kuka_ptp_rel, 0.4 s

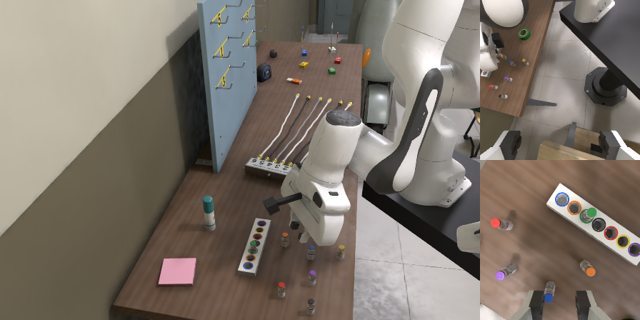R joints 54 12 -44 148 12 6 -168, 558 -312 82, 31 -6 -95, -21 -98 0, 32. L joints 30 -10 -1 137 47 56 54, 437 46 251, -20 -59 -78, -82 54 -19, 80. Camera 1034 272 782, -41 -72 -56, -85 52 -5

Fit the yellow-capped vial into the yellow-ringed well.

R: PTP_REL {A1 34.72, A2 -3.02, A3 -29.49, A4 8.93, A5 -15.40, A6 -1.82, A7 20.46}
